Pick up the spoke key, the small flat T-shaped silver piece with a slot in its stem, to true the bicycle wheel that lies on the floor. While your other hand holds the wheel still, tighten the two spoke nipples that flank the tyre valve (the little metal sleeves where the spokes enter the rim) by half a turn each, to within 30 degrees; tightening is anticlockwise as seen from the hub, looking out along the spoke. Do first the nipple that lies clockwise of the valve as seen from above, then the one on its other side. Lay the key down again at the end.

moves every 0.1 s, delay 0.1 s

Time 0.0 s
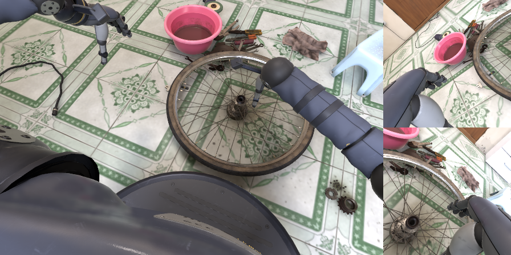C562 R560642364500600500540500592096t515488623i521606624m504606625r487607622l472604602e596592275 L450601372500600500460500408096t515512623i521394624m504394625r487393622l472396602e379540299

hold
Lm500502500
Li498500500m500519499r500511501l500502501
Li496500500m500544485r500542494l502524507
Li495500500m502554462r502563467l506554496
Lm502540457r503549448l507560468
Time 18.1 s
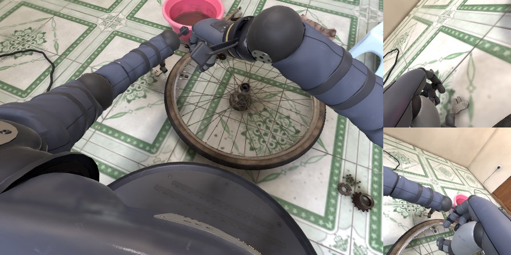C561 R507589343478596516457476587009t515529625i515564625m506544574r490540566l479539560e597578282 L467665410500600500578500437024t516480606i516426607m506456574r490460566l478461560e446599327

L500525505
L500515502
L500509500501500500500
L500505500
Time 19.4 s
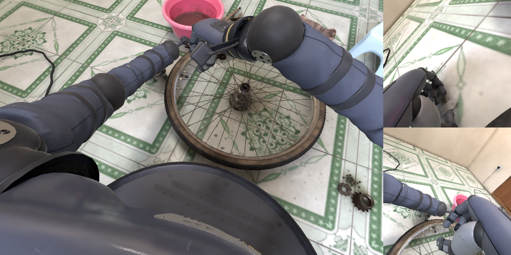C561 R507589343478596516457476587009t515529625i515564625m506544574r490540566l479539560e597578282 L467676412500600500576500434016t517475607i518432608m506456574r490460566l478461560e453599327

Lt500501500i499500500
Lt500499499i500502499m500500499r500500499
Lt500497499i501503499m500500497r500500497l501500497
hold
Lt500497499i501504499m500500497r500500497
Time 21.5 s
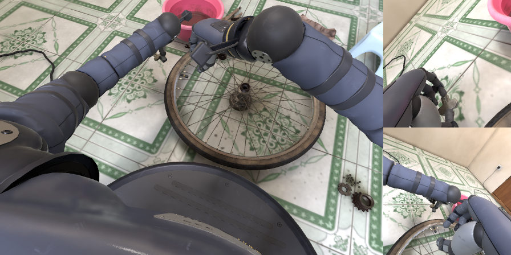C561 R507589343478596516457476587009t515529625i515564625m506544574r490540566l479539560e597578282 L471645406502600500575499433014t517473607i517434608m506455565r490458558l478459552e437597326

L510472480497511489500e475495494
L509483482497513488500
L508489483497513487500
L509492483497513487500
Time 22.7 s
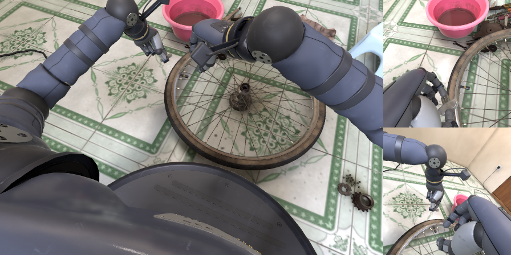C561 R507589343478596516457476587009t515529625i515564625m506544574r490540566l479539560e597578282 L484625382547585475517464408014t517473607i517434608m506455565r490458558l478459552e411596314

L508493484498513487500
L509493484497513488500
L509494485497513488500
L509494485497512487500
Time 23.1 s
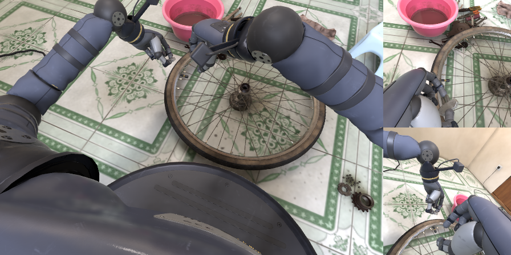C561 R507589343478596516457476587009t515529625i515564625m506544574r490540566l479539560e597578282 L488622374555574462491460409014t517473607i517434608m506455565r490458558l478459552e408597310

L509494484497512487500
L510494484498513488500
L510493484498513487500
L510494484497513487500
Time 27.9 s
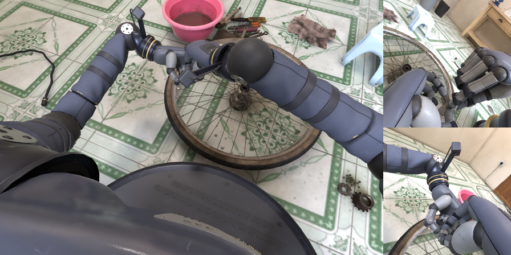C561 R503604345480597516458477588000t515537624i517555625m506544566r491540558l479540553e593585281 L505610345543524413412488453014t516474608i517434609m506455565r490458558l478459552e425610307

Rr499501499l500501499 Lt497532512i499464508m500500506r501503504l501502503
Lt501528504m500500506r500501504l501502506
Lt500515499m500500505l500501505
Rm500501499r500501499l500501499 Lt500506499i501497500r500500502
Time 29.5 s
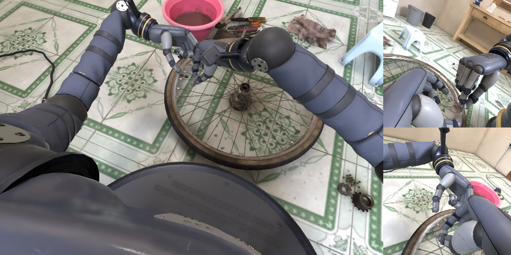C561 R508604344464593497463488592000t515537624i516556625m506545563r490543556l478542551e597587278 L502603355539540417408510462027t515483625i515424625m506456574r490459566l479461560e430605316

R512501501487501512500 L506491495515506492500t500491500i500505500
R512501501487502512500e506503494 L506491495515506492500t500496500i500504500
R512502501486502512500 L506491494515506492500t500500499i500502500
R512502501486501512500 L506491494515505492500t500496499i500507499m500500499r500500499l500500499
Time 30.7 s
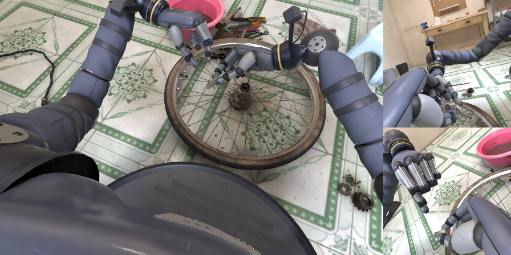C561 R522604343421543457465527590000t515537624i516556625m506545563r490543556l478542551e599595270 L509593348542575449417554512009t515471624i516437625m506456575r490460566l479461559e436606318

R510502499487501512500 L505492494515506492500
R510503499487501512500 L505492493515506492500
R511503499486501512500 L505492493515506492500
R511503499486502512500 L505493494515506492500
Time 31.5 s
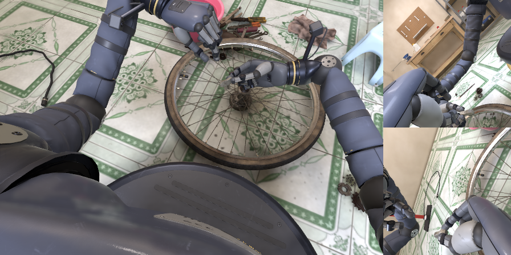C561 R531604342412492453455547576000t515538624i516556625m506545563r490543556l478542551e595601267 L514586344555581478437557552010t515471624i516436625m506456575r490460566l479461559e440607318

R509503498487502512500t501510497 L518512492512505494500
R507502498490501510500 L518518493
R505501499493500507500 L516518496502501499500
R503501500496500503500 L509511498
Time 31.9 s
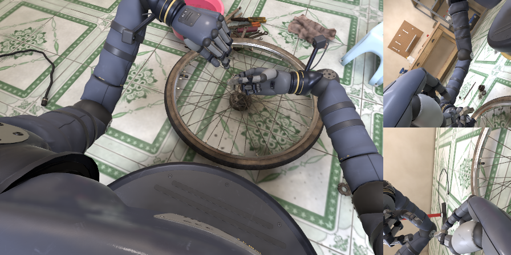C561 R535604342415468459448552568000t515538624i516556625m506545563r490543556l478542551e593604264 L521590341560579487446553566010t515471624i516436625m506456575r490460566l479461559e443610316

R501500500 L503504499
R500499500500500500500
hold
L500501500
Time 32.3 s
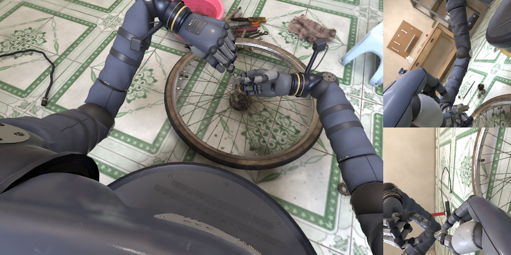C561 R536604342416464460446553566000t515538624i516556625m506545563r490543556l478542551e593605264 L524593340561579487446552566010t515471624i516436625m506456575r490460566l479461559e444611315

L501505497503499498500
L503510495506499496500
L506512496
L509512497
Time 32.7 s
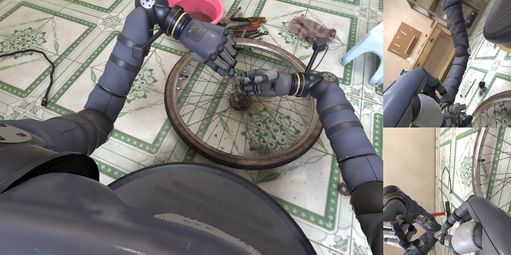C561 R536604342416464460446553566000t515538624i516556625m506545563r490543556l478542551e593605264 L525596339563577492447551568010t515471624i516436625m506456575r490460566l479461559e444613312

L508509499
L506507499
L503504499
L501501500501500500500
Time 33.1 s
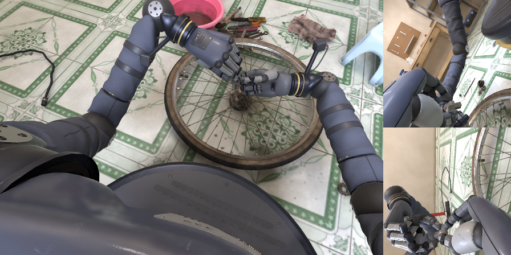C561 R536604342416464460446553566000t515538624i516556625m506545563r490543556l478542551e593605264 L528600339563577492447551568010t515471624i516436625m506456575r490460566l479461559e445614310

hold
hold
Lt500496500i500503500
hold
Lt500496500i500504500
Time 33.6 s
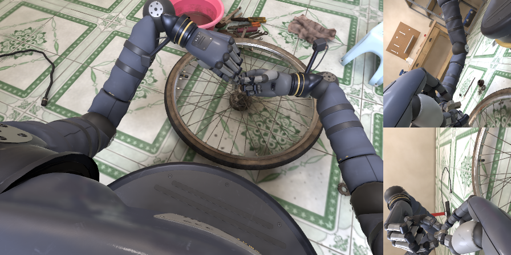C561 R536604342416464460446553566000t515538624i516556625m506545563r490543556l478542551e593605264 L528600339563577493447550569007t515469624i516438625m506456575r490460566l479461559e445614310

Lt500496500i500504500
Li501504500
Lt500497500i501504500
Lt500496500i501504500
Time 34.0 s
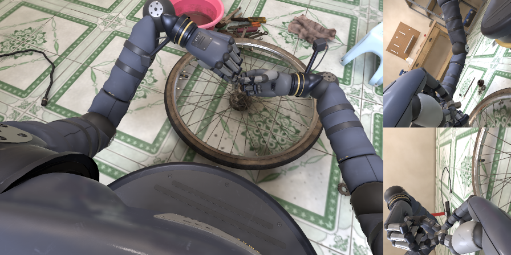C561 R536604342416464460446553566000t515538624i516556625m506545563r490543556l478542551e593605264 L528600339563577493447550569000t515465624i516442625m506456575r490460566l479461559e445614310

Li500501500
Lt500498499i500503499m500500499
Lt500494498i501507497m500500497r500500498l500500499
Lt501491497i502511496r500500497l500500497
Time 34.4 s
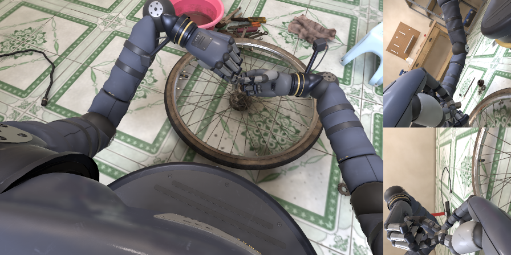C561 R536604342416464460446553566000t515538624i516556625m506545563r490543556l478542551e593605264 L528600339563577493447550569000t515464624i516443626m506456574r490459566l479461559e445614310

Lm500500497
Lt501490497m500500497r500500497l501500497
Li501509497m500500497r500500497
Lm500500497r500500497l501500498
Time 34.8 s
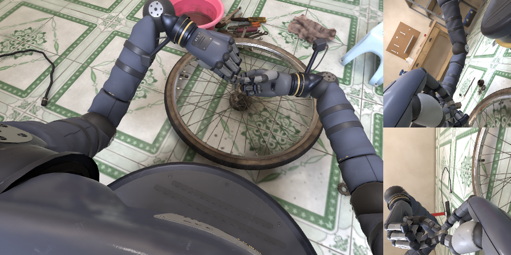C561 R536604342416464460446553566000t515538624i516556625m506545563r490543556l478542551e593605264 L528600339563577493447550569000t515463624i517445625m506456570r490460562l479461556e445614310

Lm500500497r500500497l500500498
hold
Lm500500497r500499497l500499498
Rt501504499i501499500m500499504
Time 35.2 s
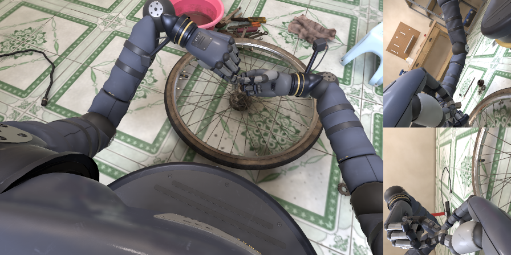C561 R536604342416464460446553566000t515538624i516556625m506545563r490543556l478542551e593605264 L528600339563577493447550569000t515463624i517445625m506456567r491460559l479461554e445614310

Rt500487502i501518503m499498524r500499501l500500501 Lm500500497
Rt500469502i503534502m498521552r499500503 Lm500499498r499499499l500499499
Rt501457500i504536500m499554555r500499504l501498505
Rt500464497i505529497m501555534r500498507l501496505
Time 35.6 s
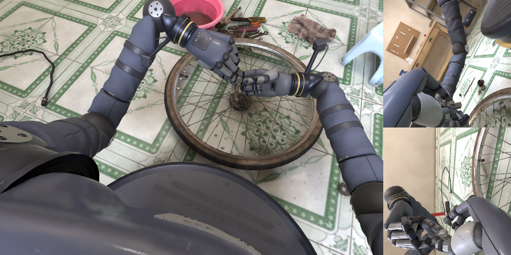C561 R536604342416464460446553566034t515517627i518581629m505552605r490543558l478542552e593605264 L528600339563577493447550569000t515463624i517445625m506455564r490459557l479459552e445614310

Rt500479496i505518496m502536509r500499504l501498506 Lm500500499r500499499l500499499
Rt500491497i503510497m501517500
Rm500510500r500500502l500501503
Rl500500502
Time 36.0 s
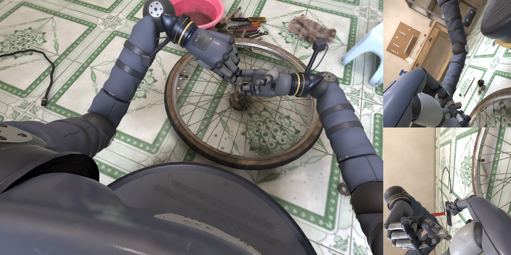C561 R536604342416464460446553566096t515489623i523605624m506603625r490541563l479539558e593605264 L528600339563577493447550569000t515463624i517445625m506455563r490458556l478458551e445614310

Rt500499500m500502500
Rr500499501
Rr500499501
hold
Rr500500501
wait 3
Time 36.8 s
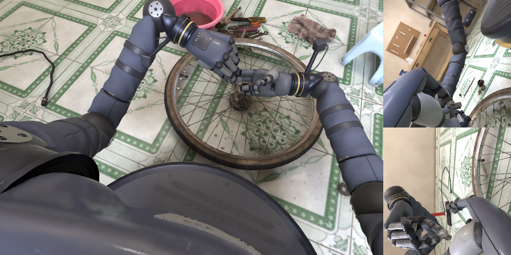C561 R536604342416464460446553566096t515488623i523606624m506606626r490540566l478539560e593605264 L528600339563577493447550569000t515463624i517445625m506455563r490458556l478458551e445614310

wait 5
R511505505500500499500t500509502i500492502m500496500
R521511509500501497500t500516502i500484502m500488500 L499500500500499500500
R519514509499502491500e510488506 L491502503500496503500
R510514506499503485500t500504500i500497500m500489500e515489500 L482504507500493507500
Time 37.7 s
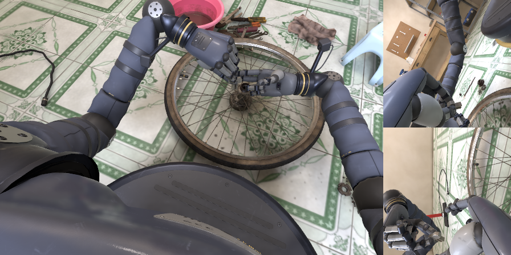C561 R541607344414467461449555566082t515499625i523594626m506598626r490540566l478539560e593603266 L527600339563577493446550568000t515463624i517445625m506455563r490458556l478458551e445614310

R500512501499504483500t500502499i500499499m500496499 L474506510501489510500
R491509497499504482500t500499500i500502500m500501500 L469507512501487511500
R488507495499504482500t500505500i500498500m500499500r500500499l500500499 L467508513501486512500
R488506495499504482500t499500500i500501500m500499500r500499500 L467508514501486513500
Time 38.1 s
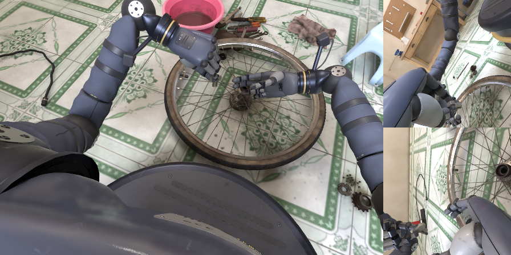C561 R540613345406490466469567567076t515502625i523592626m506593625r490540566l478539560e600600264 L515604344551586504428540558000t515463624i517445625m506455563r490458556l478458551e435613309

R487506495498504482500t500504500i500498500m500497500r500500499 L467509514500486513500
R487506495499504483500t500508500i500496500m500496500r500500497l501501498 L466509514500486512500
R487506495499504483500t501510500i500495500m500495500l501501497 L467508514501487513500
R487507495499504482500t500496500i501500500m501500500r500500501l500500501 L467508514501486513500
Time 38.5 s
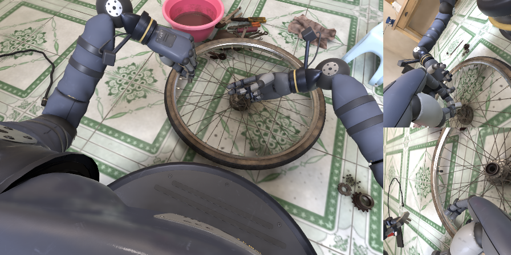C561 R534617343405515472492574567065t515509625i523589626m506589625r490540564l479540558e605597262 L499608351531594513412524540000t515463624i517445625m506455563r490458556l478458551e423610307

R486506495499504482500i500502500m500502500l500500502 L467509514501486513500e481492496
R486506495499504482500 L467509514501486513500e483492496
R486506495499504483500r500500501l500500501 L468509514501486513500
R486507495498503483500e497485515 L468509514501486513500
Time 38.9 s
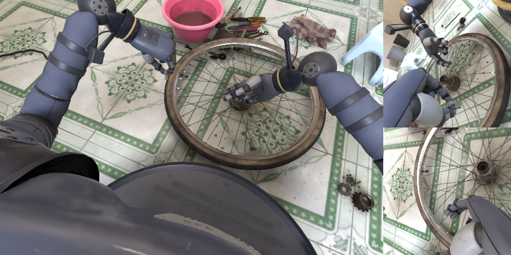C561 R528621341411540478517574566071t515504625i523590626m506590625r490540566l479540559e608592264 L484612357509598519402505520000t515463624i517445625m506455563r490458556l478458551e414606305

R486507495498503482500 L467509515501487513500
R485506496499504482500 L467509515501487512500
R485507495499504482500 L467509515501486512500
R485507495499504483500 L467509515501486513500
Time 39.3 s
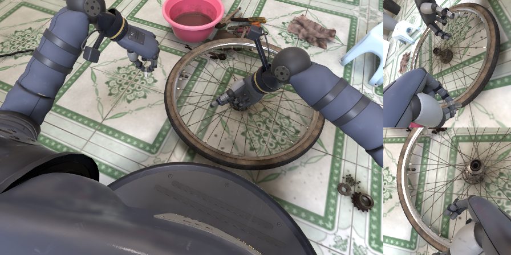C561 R523625339424562481539567562072t515503625i523590626m506590625r490540566l478539560e605586271 L468616364486597520401486500000t515463624i517445625m506455563r490458556l478458551e407601304

R485507496498504483500 L468509515501486513500e492493500
R485509496498504482500 L468510515501486513500e494494501
R481516494499503482500 L467510515501486513500e494493501
R477524492499503484500 L468509515501487513500
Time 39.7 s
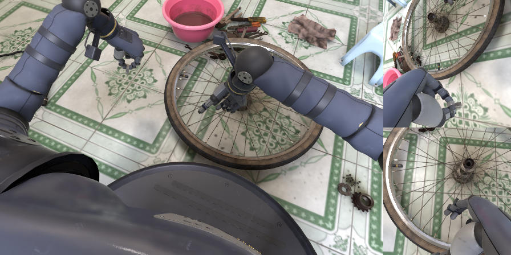C561 R517630337442580484560555558072t515503625i523590626m506590625r490540566l478539560e596582281 L453621370464592515408467478000t515463624i517445625m506455563r490458556l478458551e403597304

R475533492499502489500 L475508512501489510500
R475539492500501495500 L482505508501492507500
R480535493e480514500 L491503504
R486525495 L497501502
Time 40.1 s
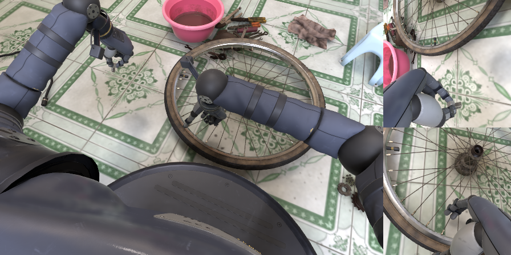C561 R506645333453587484568547556072t515503625i523590626m506590625r490540566l478539560e582586285 L442623375450586510417456465000t515463624i517445625m506455563r490458556l478458551e402595305

R493512498500500500500 L500500500500500501500
R498503499 Lt502490497
hold
hold
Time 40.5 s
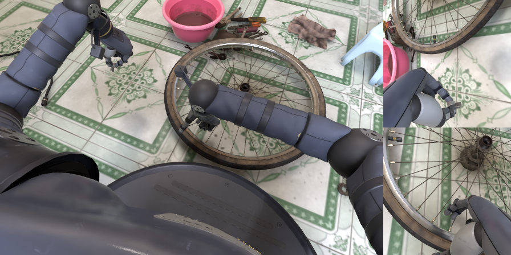C561 R504650333453587484568547556072t515503625i523590626m506590625r490540566l478539560e578589285 L442623375449586510418455465000t515463624i517444625m506455563r490458556l478458551e402595305

R494512498t500502500i500497500m500496500
R489522496t500503500m500495500
R489521496t500503500i500497500m500495500
R492515498t500503500i500496500m500495500e490511496 L500499500
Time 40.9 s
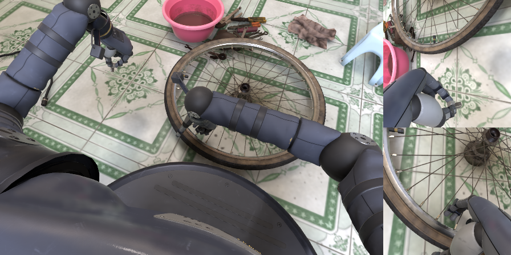C562 R501656331453587484568547556066t515505625i523587626m506586625r490540566l478539560e576591284 L442624375449586510418455465000t516463624i517444625m506455563r490458556l478458551e402595305

R495509499t500503500m500495500e492511495
R498505499t500503500i501496500m500495500e495509495
Rt500503500i501496500m500495500e497505497
Rt500503500i501496500m500495500
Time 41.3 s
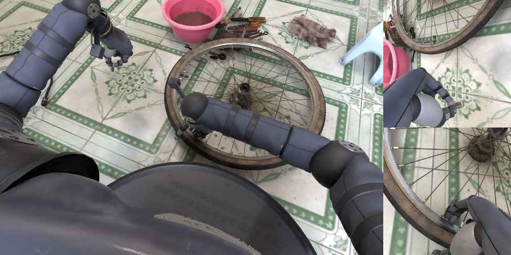C561 R499659331453587484568547556058t515509625i523583626m506580625r490540566l478539560e573595282 L442623375449586510418455465000t516463624i517444625m506455563r490458556l478458551e401594305

Rt500504500i500495500m500495500
Rt500504500i500495500m500495500
Rt500504500i500495500m500495500
Rt500504500i500494500m500495500
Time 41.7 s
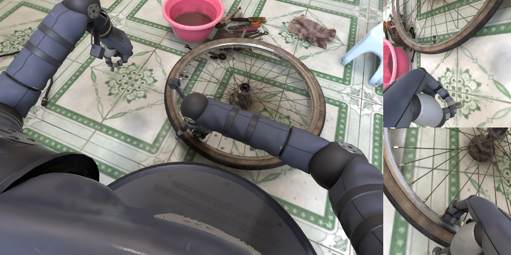C561 R499659331453587484568547556047t515513625i524577626m506574625r490540566l478539560e572596282 L442623375449586510418455465000t516463624i517444625m506455563r490458556l478458551e401594305

Rt500504500i500494500m500495500
Rt500505500i500494500m500500499
R499499500500500500500t500505500i500499500m500501500
Rt500506500
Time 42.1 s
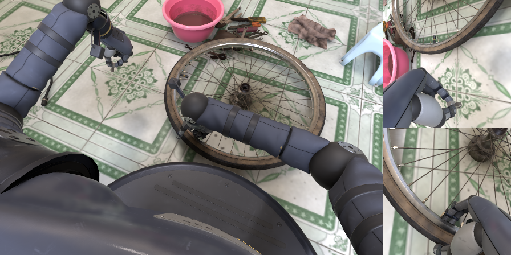C561 R499659331453587484569547556040t515518625i524572626m506572625r490540566l478539560e572596282 L442623375449586510418455465000t516463624i517444625m506455563r490458556l478458551e402594305

Rt501513498i499490498m500492498r500500499l501500499
Rt502525493i498482496m500485495r500500497l501500497
R500500500t503535487i498477493m499480492
Rr500500497l501500497
R501499499t503536487i498477493m499480492r500500497 L502500499
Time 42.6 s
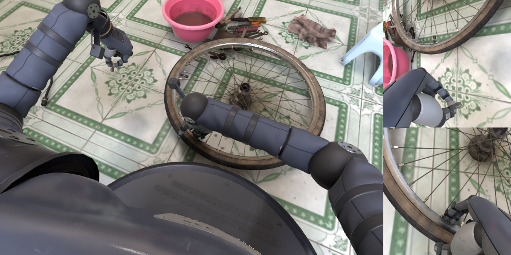C561 R499659331453587484569547556035t515521624i524571626m506570625r490540563l479539557e572596282 L442623375449586510418455465000t516463624i517444625m506455563r490458556l478458551e401594305

R504499495500497500500r500500497l500500498 L510503495
R508499490500494500500r500500497l500500498 L520506492
R514499485500491500500 L524507490
R518499482500489500500m499481493r500501497l500501498 L524506489
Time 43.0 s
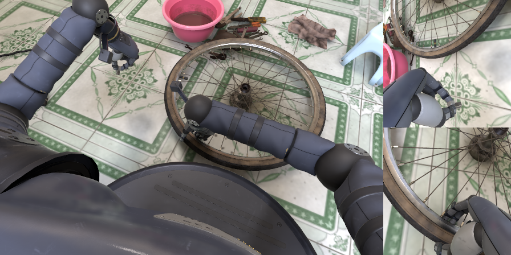C562 R501659328454587481565547559035t516521624i524571626m506570625r490540560l479540554e575596281 L448625373449586509418455465000t516463624i517444625m506455563r490458556l478458551e403596306

R521499481501487499500 L524507489
R523499481501487499500e530494492 L524507490
R524499483500487500500r499501499l500501498e530492491 L524507490
R524499484500487500500e528492490 L524507489
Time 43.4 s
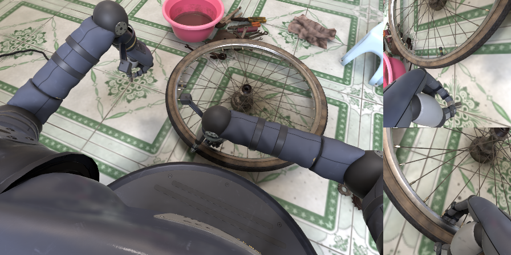C561 R511659319459587474553547571035t516520624i524571626m506569625r490541557l479541552e587595277 L458628368449585510418455465000t516463624i517444625m506455563r490458556l478458551e408600306

R525499486500487500500 L524507489
R526500487500487500500t501537487r500502499 L524507490
R527499488500487500500 L524507490
R527499489500487500500 L524507489
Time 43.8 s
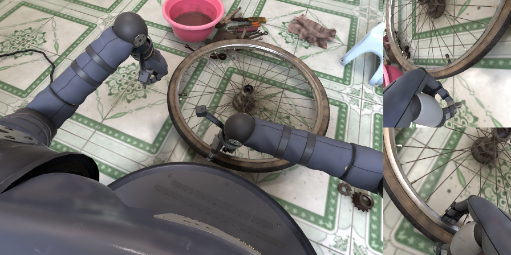C561 R522659312464587466539547579035t517520625i524571626m506569625r490542556l478541551e599592272 L469632363449585510418455465000t516463624i517444625m506455563r490458556l478458551e414604307

R527499491501487500500 L524507489
R527499492501487500500e523486489 L523507490
R528499493500487500500 L523507489
R529499495500487500500 L524507489
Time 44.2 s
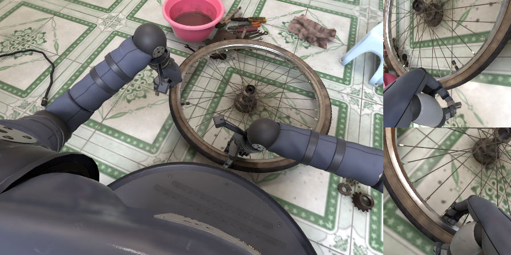C561 R534659307471587460523547585035t518520625i524571626m506569625r490543556l478541551e610588266 L479635359449585509418455465000t516463624i517444625m506455563r490458556l478458551e421608308

R529499496500486500500t499538486m500483493 L524507490
R529499498501486500500 L524507490
R529499500501487500500 L524507489
R528499501500487500500t497538486 L524507489
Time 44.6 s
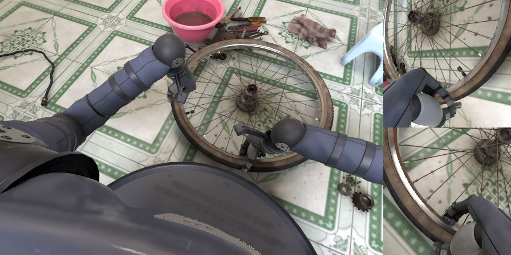C561 R547659305479587455507547588035t518520625i524570626m507568625r490543556l478541551e618582260 L490638354449585510418455465000t516463624i517444625m506455563r490458556l478458551e429611308

R523498502500489500500 L524507490
R517499503501492500500 L522506491
R508499502501494500500 L513504494
R502499502e501495502
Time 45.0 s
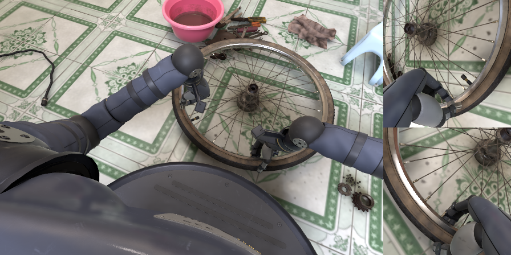C561 R557659305485587453496547588035t518520625i524570626m507568625r490543556l478541551e622579256 L500641350449585509418455465000t516463624i517444625m506455563r490458556l478458551e436614308

hold
Rt496538486
R499499501500499500500 L501500500500501500500
R499499495500501500500 L504500499500504500500
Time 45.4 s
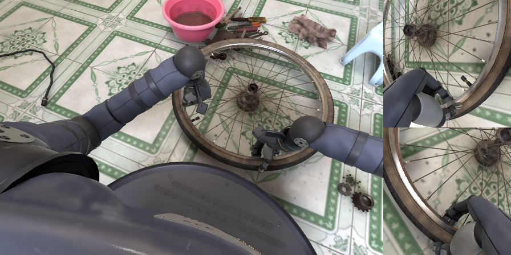C561 R557659305486587453495547588035t518520625i523570626m507568625r490543556l478541551e623578256 L500641349449586510418455465000t516463624i517444625m506455563r490458556l478458551e437614308

R499499489500503500500 L508500497499508500500
R499500484500504500500t496537487 L510500497499509500500
R499500484500504501500 L509500498499509499500
R499500489500502501500 L506499499499506499500
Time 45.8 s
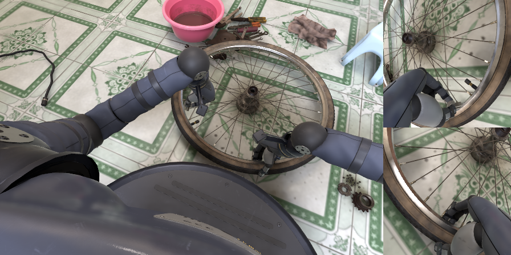C561 R557659301483587454501547588035t515521624i524571626m507570626r490543556l478541551e624578254 L504642349450586514415455475000t516463624i517444625m506455563r490458556l478458551e438614308

R499499495
hold
hold
L498513500499497500500e500505492
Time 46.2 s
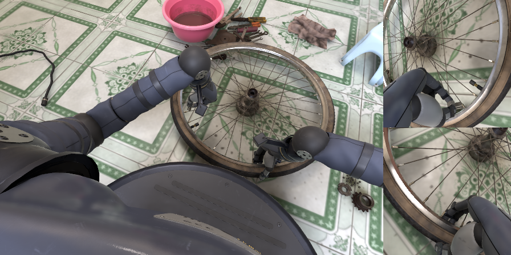C561 R556659299482587454502547588035t515521624i524571626m507570626r490543556l478541551e625578252 L505641349451586515413455478000t516463624i517444625m506455563r490458556l478458551e439614309

L496524501497495499500
L497522501493496496500
L498514500490498494500
L500509498492499495500
